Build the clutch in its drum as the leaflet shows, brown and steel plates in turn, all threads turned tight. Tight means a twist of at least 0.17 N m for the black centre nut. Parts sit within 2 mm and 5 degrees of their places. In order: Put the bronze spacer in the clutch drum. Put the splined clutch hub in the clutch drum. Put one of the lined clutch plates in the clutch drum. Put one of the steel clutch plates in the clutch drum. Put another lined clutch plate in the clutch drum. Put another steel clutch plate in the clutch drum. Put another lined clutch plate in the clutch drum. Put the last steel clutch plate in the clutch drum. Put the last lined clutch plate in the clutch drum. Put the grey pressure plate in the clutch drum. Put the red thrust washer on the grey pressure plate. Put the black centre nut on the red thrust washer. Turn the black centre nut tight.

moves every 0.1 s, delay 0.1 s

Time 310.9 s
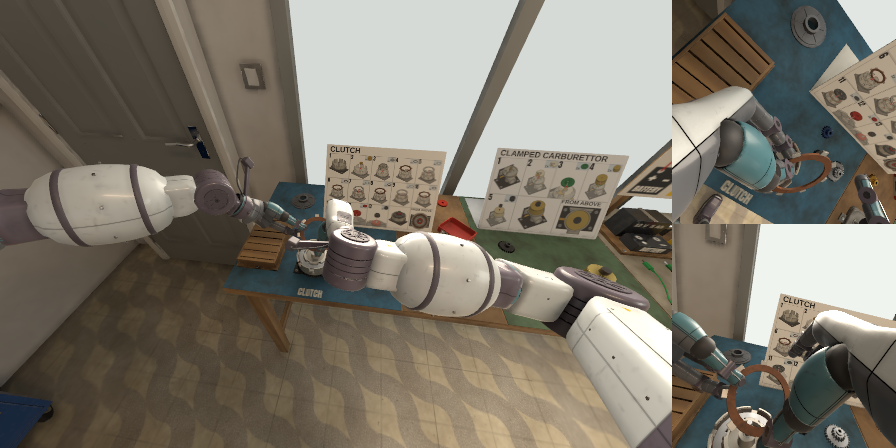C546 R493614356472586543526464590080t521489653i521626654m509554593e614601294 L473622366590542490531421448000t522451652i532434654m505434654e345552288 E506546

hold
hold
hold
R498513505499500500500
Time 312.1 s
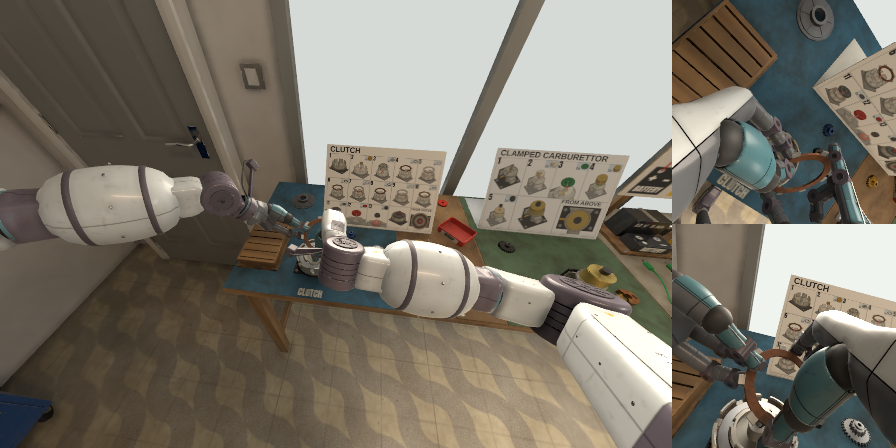C546 R489629362473587541525465590080t521489653i521626654m509554593e611605293 L475623366591541491532419451000t522451652i532434654m505434654e346552289 E506546

hold
R499501500500501501500t500503500 Lt507471487
R499501500501501502500t500506500
R499502500501501501500
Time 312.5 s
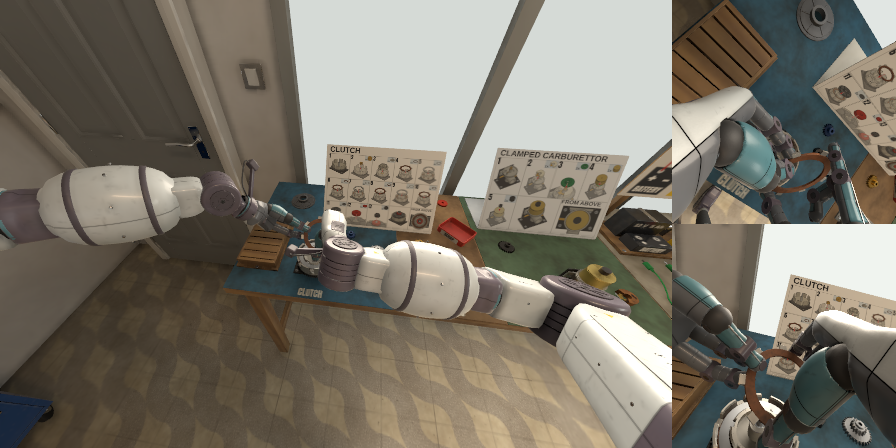C546 R489629362472587541526465590078t521492653i521626654m509554593e610606293 L475623366591541491532419451000t522451652i532434654m505434654e346552289 E506546

Rt500505500
R500500500t500503501i500496501
Rt500508502i500491503m500500497
Rt500513502i500486503m500499496
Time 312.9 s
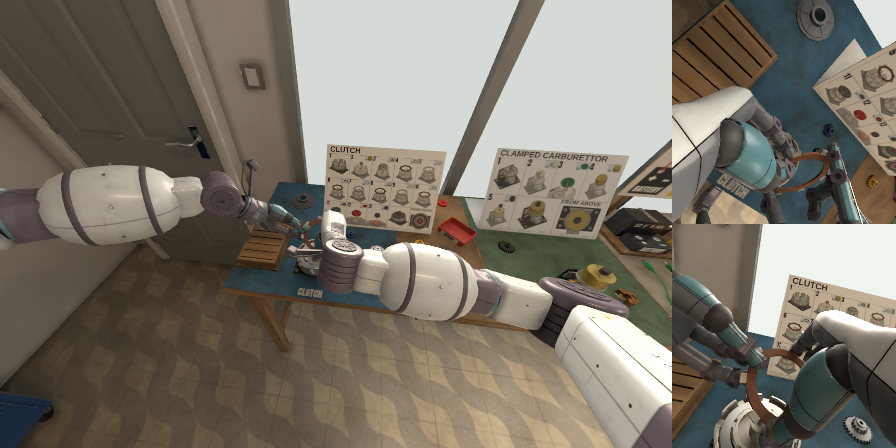C546 R489629362472586542526465590073t521495653i521624654m509554593e610606293 L475623366591541491532419451000t523452652i532434654m505435654e346552289 E506546

Rt500516502i500488503m500500496
Rt501516502i501487503m500500496
Rm500500496
Rt501515501i500486503m500500496
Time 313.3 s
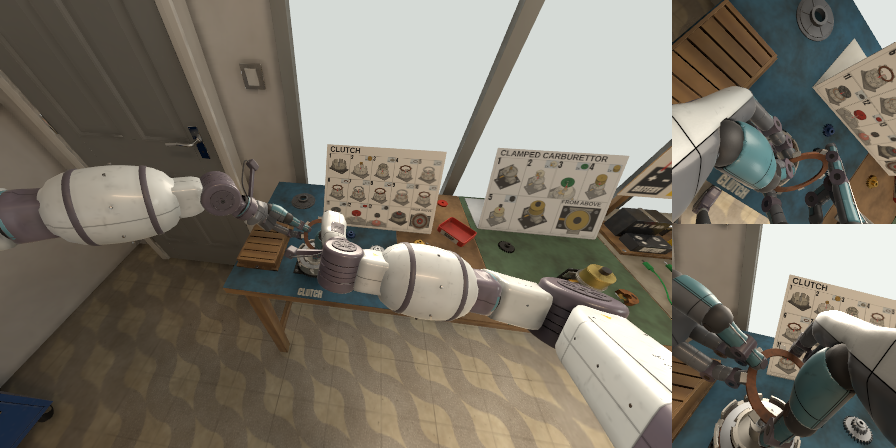C546 R489629362472586542526465590071t521497654i522623655m509554587e610606293 L475623366591541491532419451000t523452652i532434654m505435654e346552289 E506546

Rm500500496
Rt501519501i500484503m500500496
Rt501523501i501480503m500500496
Rm500501497
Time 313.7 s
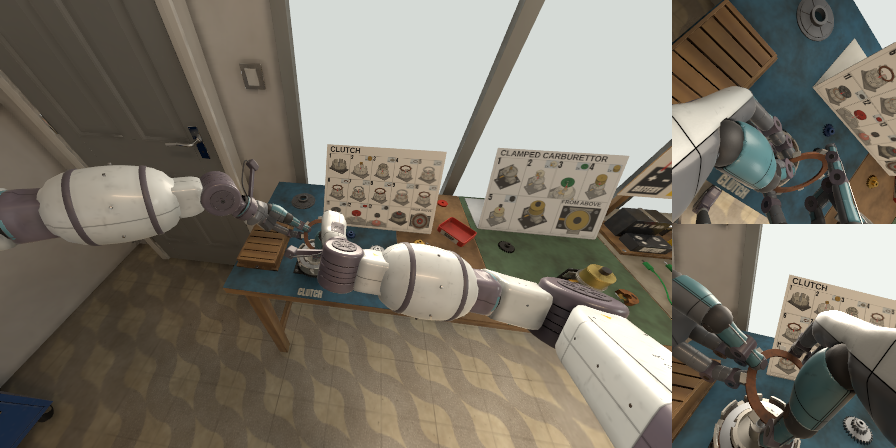C546 R489629362472586542526465590070t521497653i521622655m509554582e610606293 L475623366591541491532419451000t523452652i532434654m505435654e346552289 E506546

Rt501523501i501480503
Rm500502499
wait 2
Lt503484494i498510496m501505497
Lt499500500i500501500m500501500
Lt500501500i500499500m500499500
hold
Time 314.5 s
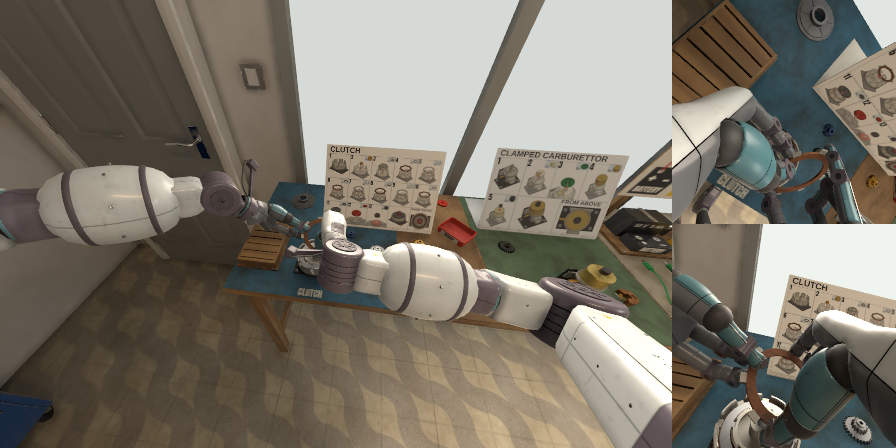C546 R489629362472586542526465590070t521498653i522621655m509556579e610606293 L475623366591541491532419451000t522453653i532433654m506434654e346552289 E506546

Lt500500499i500499500m500499500
Li500499500m500499500
Lt500504500i501495500m500494500
Lt500507501i500492500m500491500
Li498493500
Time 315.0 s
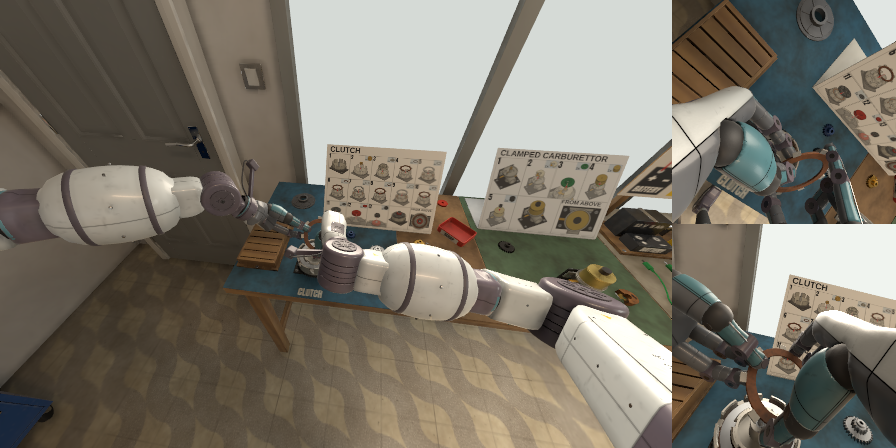C546 R489629362472586542526465590070t521498653i522621655m509556579e610606293 L475623366591541491532419451004t522455652i532431654m506431654e346552289 E506546

Lt499503500
Lt499500500
hold
L493497501
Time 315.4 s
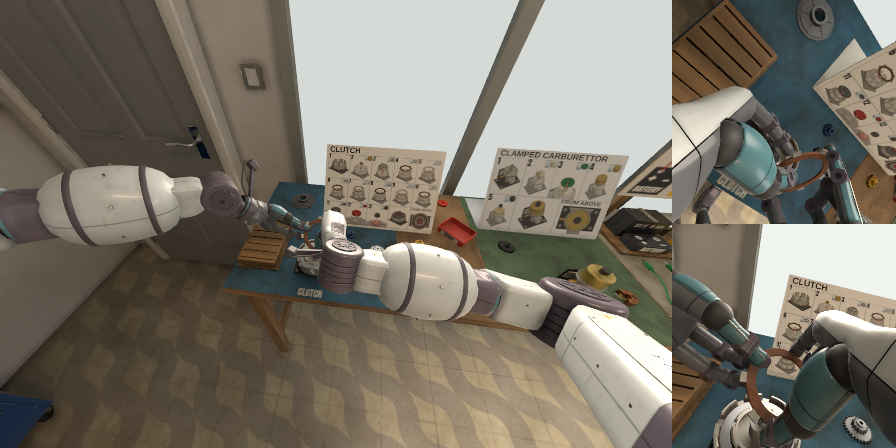C546 R489629362472586542526465590070t521498653i522621655m509556579e610606293 L475623366591541491532419451016t521460653i530424654m506424654e346552289 E506546

L480491502
L471486505502501501500t500504500i499496500m500496500
L470486508506505504500t500508500i499493500m500493500
R499500499498498498500 L477488511509508506500t500510500i500490500m500490500e494490492
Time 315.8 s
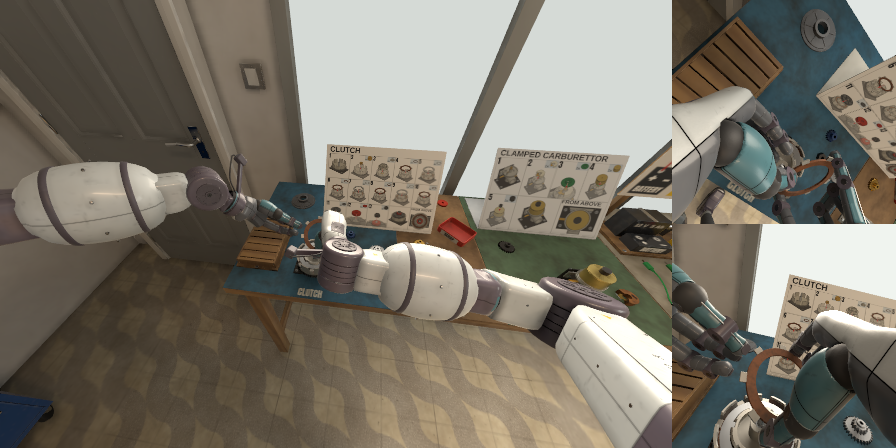C546 R489629363472586542526465590070t521498653i522621655m509556579e610606293 L467620367590542491532420449020t521462653i530422654m505421654e343551285 E506546

R498501500496495496500 L484492512511510508500t500511500i500489500m500489500
R497501500494492493500 L490494513512511509500t500511500i500489500m500489500
R496501499492489490500e501478514 L491495513513512509500t500511500i500489500m500489500
R495501499490488489500e500475516 L491495512513512508500t500512500i500489500m500489500
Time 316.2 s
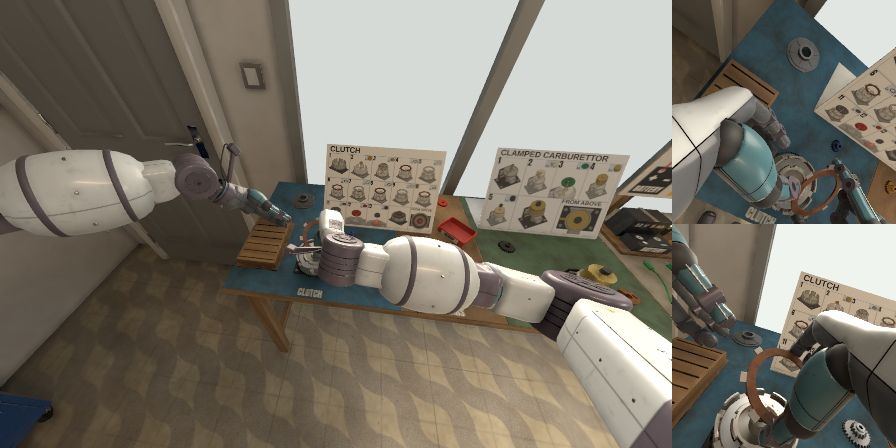C546 R488630361476591535516469594070t521498653i522621655m509556579e610604294 L460616372583555486532433433047t521476653i530408654m505408654e342548283 E506546

R494501499490488489500t502523502i500481503e498476517 L490496511513511508500t500510500i500491500m500491500
R493502498490487489500e496478516 L490496511513511509500
R494501499490487489500e494478517 L491495511513511509500
R495501499490488489500e493478516 L492494511513511508500
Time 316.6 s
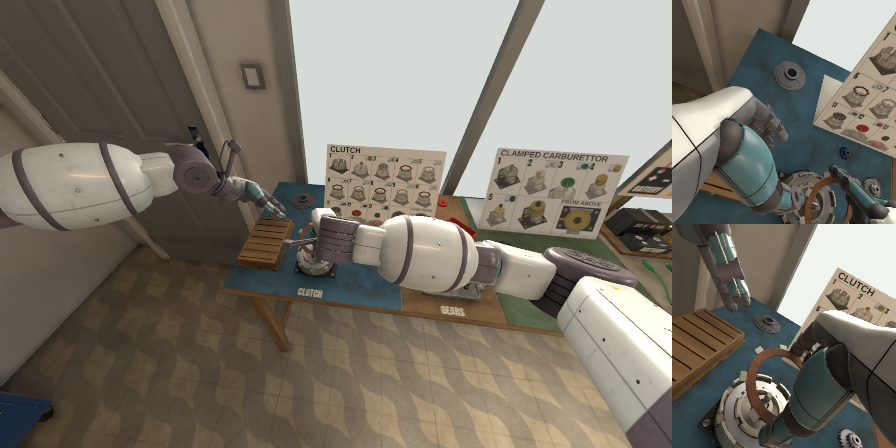C546 R486631361487597518495481598070t522498654i521622655m509556579e609594302 L455615377572567484527451417068t521487653i530398654m505397654e342547283 E506546

R495503498490488489500 L491496510513511508500
R494503499491488490500 L491495511513511508500
R494506499492490491500 L491495511513511509500
R496510499494493493500 L491496511513511509500
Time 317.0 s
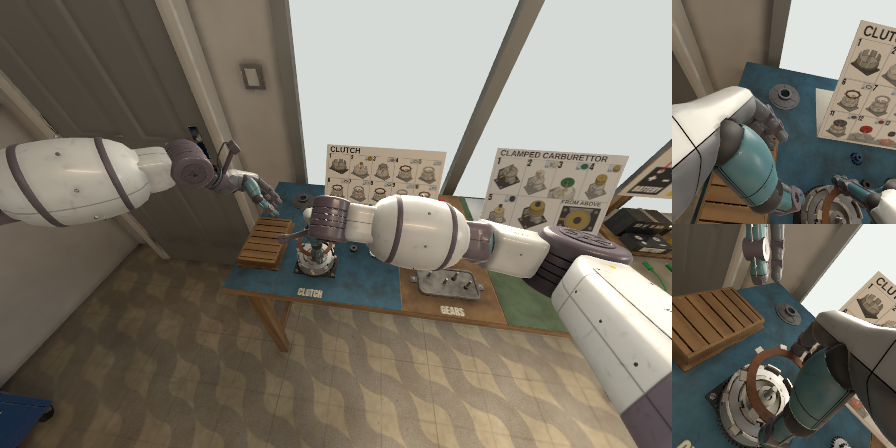C546 R485633359500600504476496597070t522499654i521622655m509556579e606586308 L451614381561578486517470406069t521487653i530397654m505397654e342546283 E506546

R498515500 L491495511513511508500
R501514500 L491496510513511508500
R501508500t499523501 L491495510513511508500
L491495510513512509500
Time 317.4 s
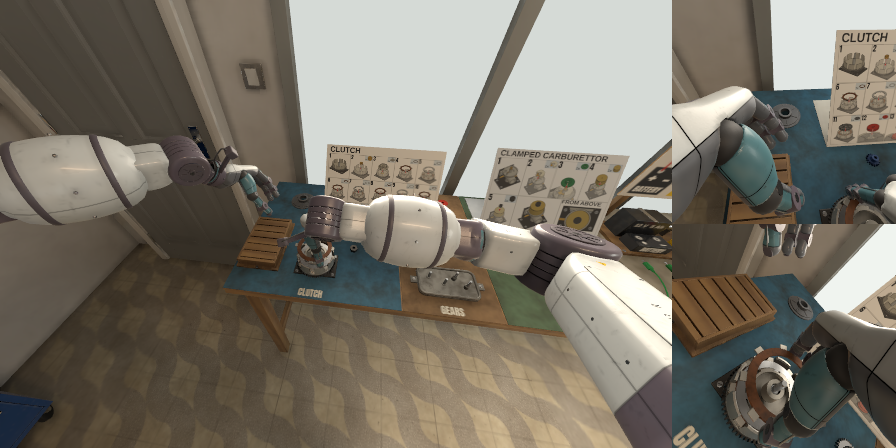C546 R484638359505600500472501596070t522499654i521622655m509556579e603586309 L447612386549587493504490401069t521487653i530397654m505397654e341545282 E506546

L490496510513511509500
L490497510513511508500
L491497509513511508500
L491496509513511508500
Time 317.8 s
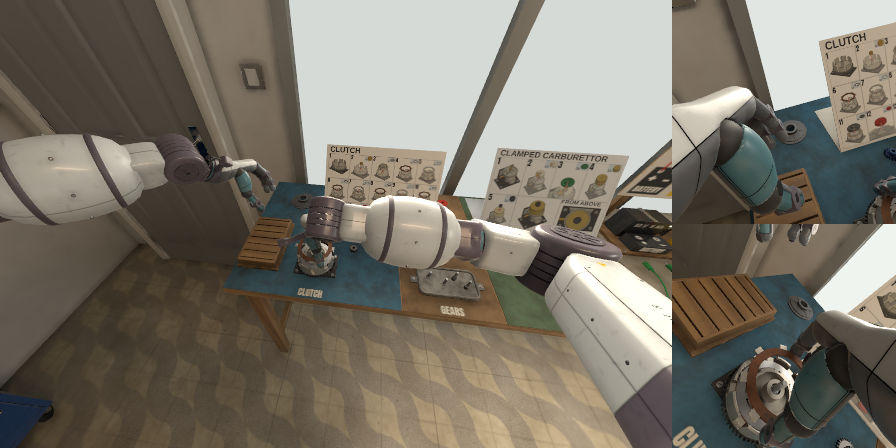C546 R484638359504600500472501596070t521499654i521622655m509556579e603587309 L442611391537593503487508401069t521487653i530397654m505397654e341545281 E506546

L491496509513511508500
L491496510513512508500
L491497510513512509500
L490497510512511508500
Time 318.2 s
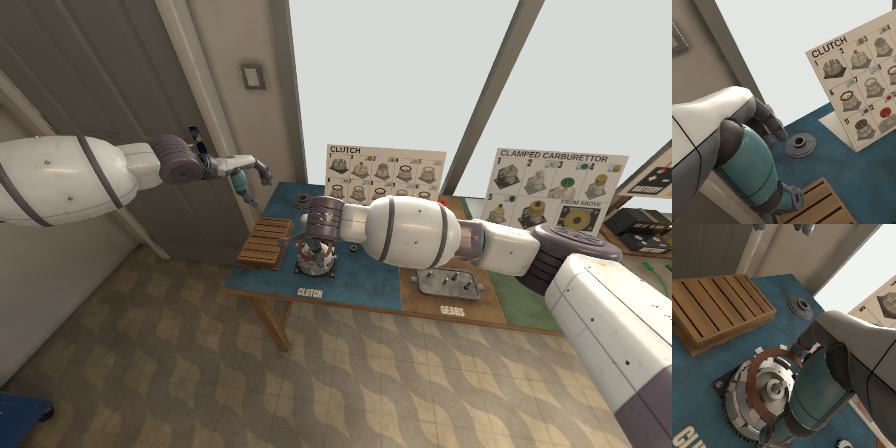C546 R484638359504600500472501596070t521499654i521622655m509556579e603587309 L438609395526595515469523408069t521487653i530397654m505397654e340545279 E506546

L490497509512510508500
L492497508510509507500
L495498505508507505500e500496500
Re501497501 L497499503505504502500
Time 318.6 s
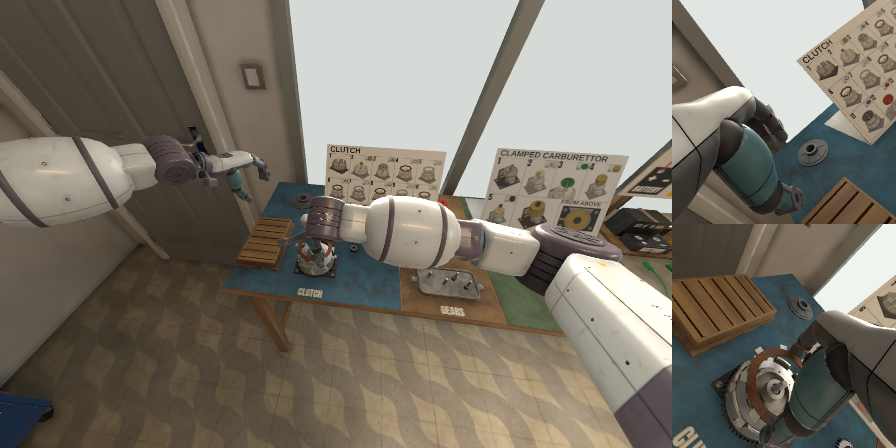C546 R484638359504600500472501596070t521499654i521622655m509556579e603587309 L434608399519595527453533418069t521487653i530397654m505397654e339545278 E506546

hold
R500499500 L499500501500500500500
L500501500
hold
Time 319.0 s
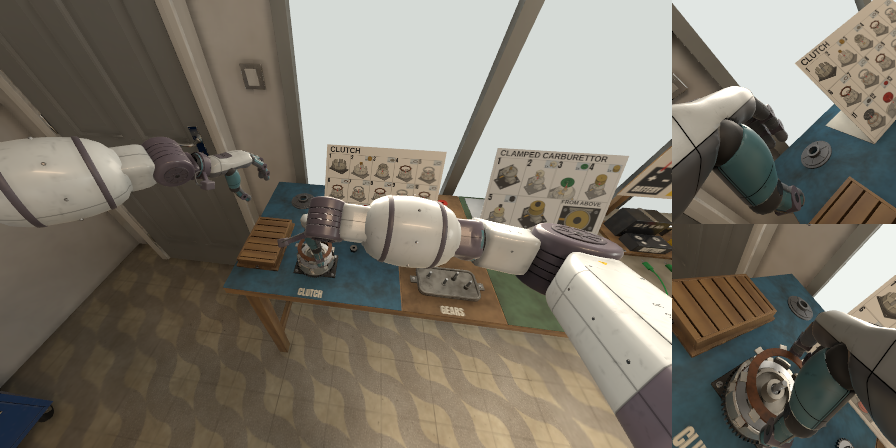C546 R484638359504600500472501596070t521499654i521622655m509556579e603586310 L434608400518594529451534420069t521487653i530397654m505397654e339544278 E506546

R500501500
R500505499
R500507499
R500507500
R500504500t500518501i501486503m500500499
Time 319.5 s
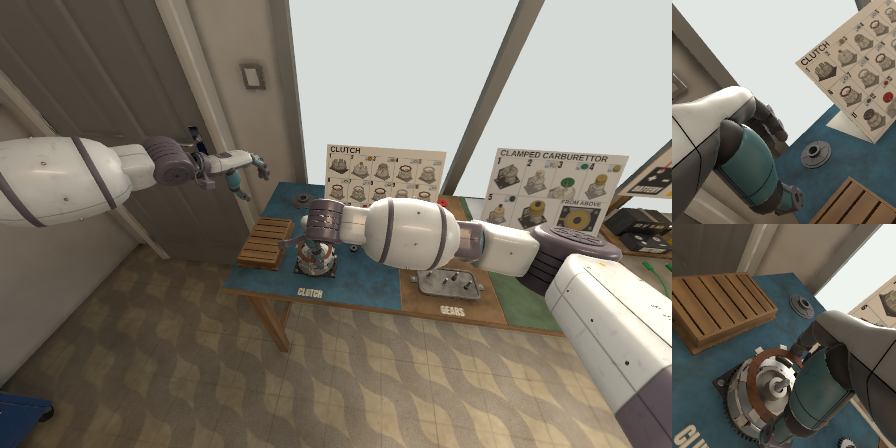C546 R484640359504600500472501596070t521499654i521622655m509556579e603587309 L434608400518594529451534420069t521487653i530397654m505397654e339544278 E506546

Rt500514501i501489502
Rt500507501i501494502
Rt500499500i500499500m500500501
Rm500500501
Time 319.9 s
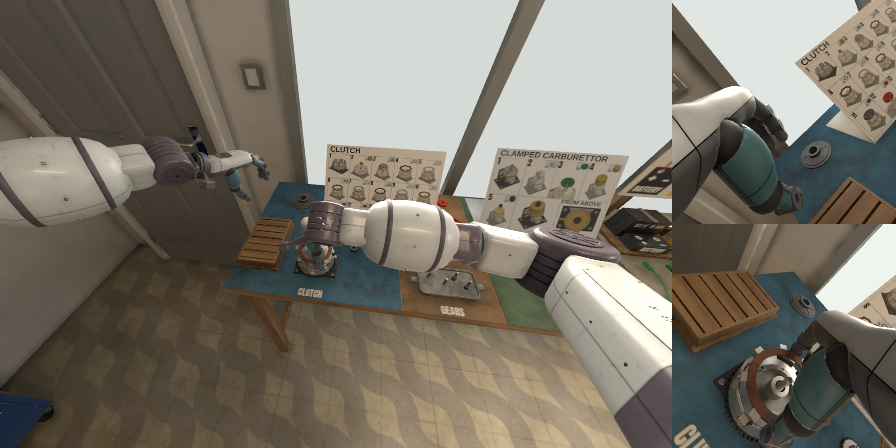C546 R484641359504600500472501596070t521499654i521623655m509556578e603588309 L434608400518594529451534420069t521487653i530397654m505397654e339544278 E506546

Rt500499500i499499500
Ri499500500
Rt500499500i500501500
Rt500495500i500504499m500500501
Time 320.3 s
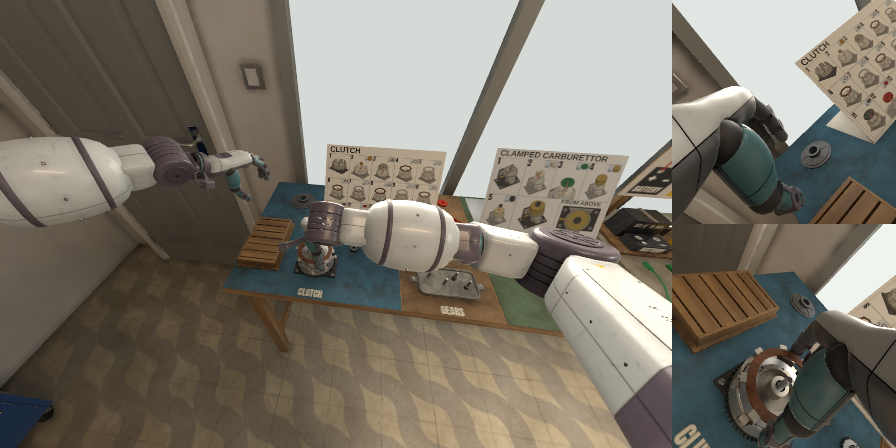C546 R484641359504600500472501596074t521496653i521625654m509556579e603588309 L434608400518594529451534420069t521487653i530397654m505397654e339544278 E506546

Rt501493499i501504499m500499506
Ri501502499m500498509
Ri501500500m500498509
Rt500498500m500500507
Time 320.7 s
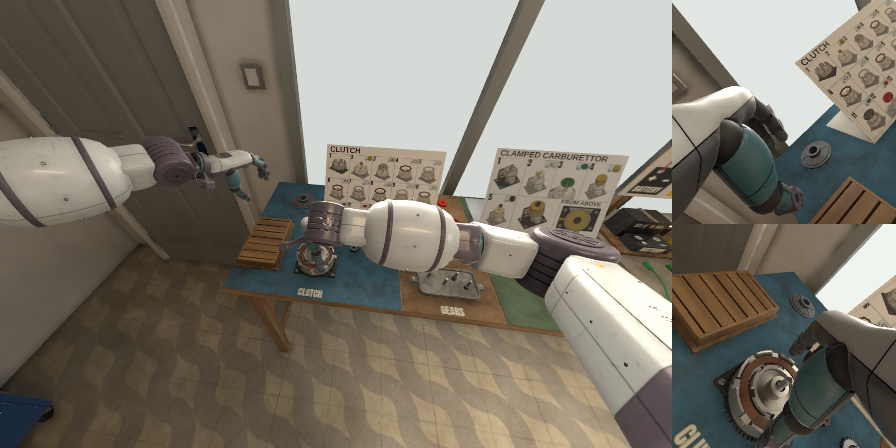C546 R484641359504600500472501596081t521490653i521628653m509555585e603588309 L434608400518594529451534420069t521487653i530397654m505397654e339544278 E506546

hold
Rm500500503
hold
Rm500500501
hold
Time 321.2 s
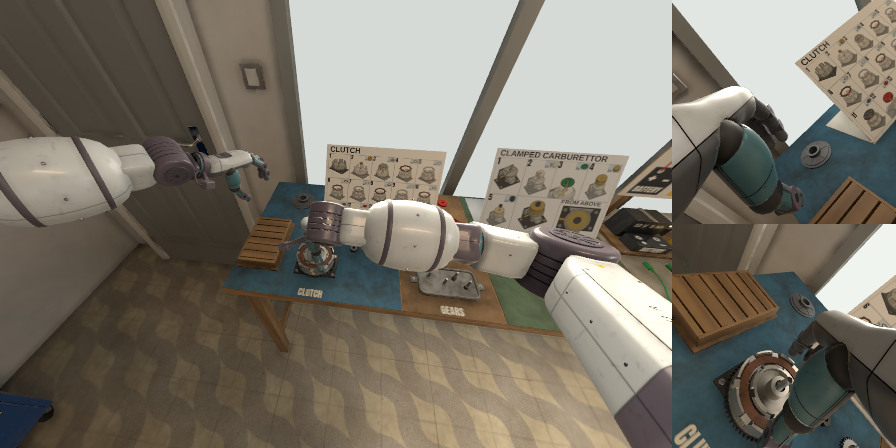C546 R484641359504600500472501596082t521488652i522628653m509554593e603588309 L434608400518594529451534420069t521487653i530397654m505397654e339544278 E506546

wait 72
Lt500501500i499498500m500501500
Lt500508501i498491502m501516494
Lt500517501i495486501m501540472
Lt500521499i493479498m502544451
Lt500518498i494486498m503528450
Li497489498m502509469
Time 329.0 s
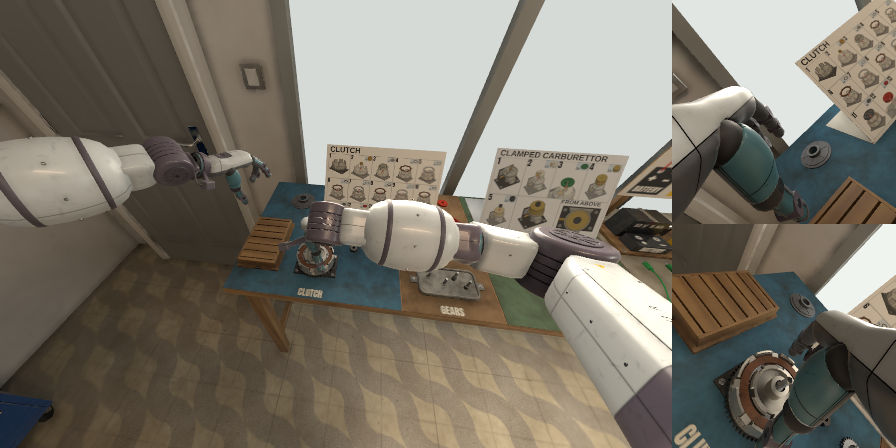C546 R484641359504600500472501596082t521488652i522628653m509554593e603588309 L434608400518594529451534420074t521503654i525381655m507437625e339544278 E506546

hold
Lm500500496
hold
hold
R502486500500500501500 L506508510498500501500t501493501i500503501
